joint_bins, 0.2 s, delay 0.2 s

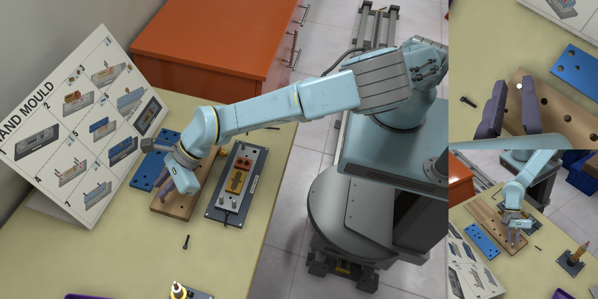R joints -72 61 -51 91 105 40 82, 580 476 820, 51 51 -70, 70 -71 0, 20. Torso joints 429. Camera 289 852 1520, 21 -58 -79, -95 -33 -1

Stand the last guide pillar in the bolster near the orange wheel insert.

128 133 129 129 139 130 120 72 128
